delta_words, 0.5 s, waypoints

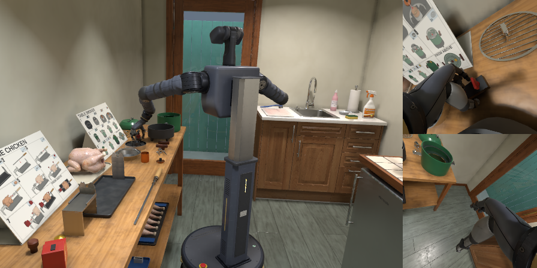R 232 354 2169, 0 100 0, -65 0 76, 96, tips 15 -12 123, 21 106 124, 4 106 125, -13 107 122, -28 104 102. L -431 591 1947, 8 100 2, 95 -9 30, 35, tips 15 -12 125, 15 -81 125, 7 -43 74, -10 -40 66, -22 -39 60. Base. Camera 613, 1 27 96, 100 -4 0

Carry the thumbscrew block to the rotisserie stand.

R right 0t500500500r500500500 L right 1 down 2 tipaway 0 close 8t500494500i500505500m500500500r500500500l500500500
